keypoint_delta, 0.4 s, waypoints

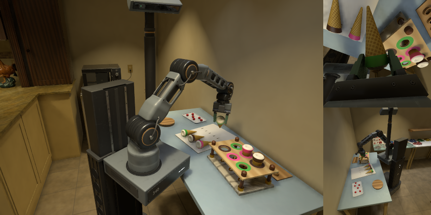R 340 458 962, -7 98 -18, 93 -1 -38, 50. Base. Camera 1522, 0 37 93, 100 -1 0

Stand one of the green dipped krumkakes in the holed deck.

R513489423508472404509473446 B500500500
